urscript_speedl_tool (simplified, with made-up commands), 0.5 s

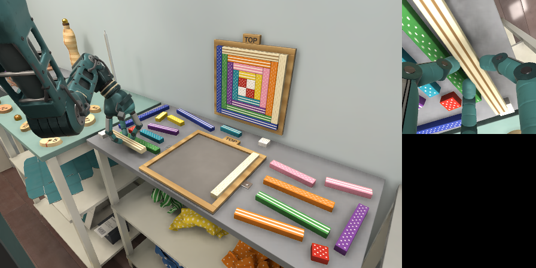R -265 431 710, 0 100 1, -99 0 16, 27, tips 0 -21 151, 20 12 152, -18 11 151. Base. Camera 472, -2 52 86, 100 3 0

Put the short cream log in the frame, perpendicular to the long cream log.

speedl(in_tool([-0.022, -0.211, -0.024, 0.03, -0.05, 0.00]), a=5)
rq_move(234)
set_thumb([0.000, 0.000, 0.000])
set_index([0.000, 0.000, 0.000])
set_middle([0.000, 0.000, 0.000])
set_base([0.000, 0.000, 0.000])
